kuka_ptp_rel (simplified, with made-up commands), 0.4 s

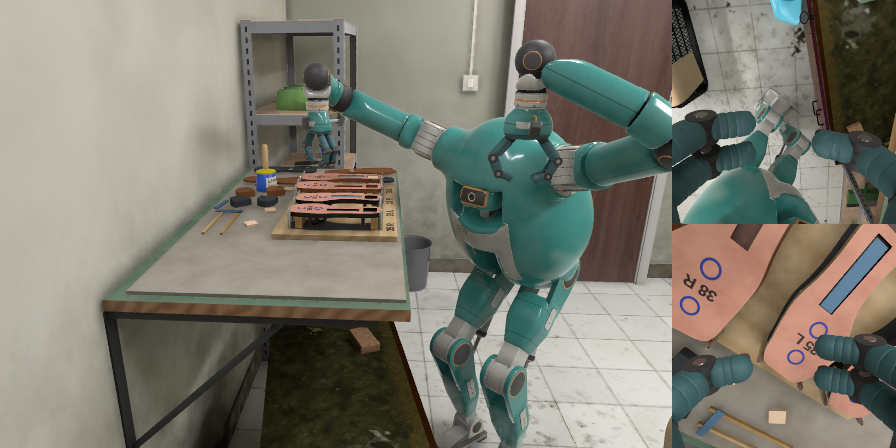R joints 138 88 -84 102 115 -104 -40, 467 -295 150, -1 0 -100, 5 100 0, 39, tips 0 -29 130, 12 27 131, -12 27 131. L joints 128 92 -55 116 -54 115 16, 367 273 199, 0 0 -100, 65 -76 0, 35, tips 0 27 130, 12 -26 131, -12 -26 131. Torso joints 372. Base. Camera 1284 867 466, -57 -76 -33, -80 60 -1

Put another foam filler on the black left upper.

R: PTP_REL {A1 -5.01, A2 -9.46, A3 -4.36, A4 -18.20, A5 -5.37, A6 5.05, A7 -9.07}
R: GRIP(38.7)
L: PTP_REL {A1 0.09, A2 -0.05, A3 0.03, A4 -0.07, A5 0.03, A6 0.08, A7 0.04}
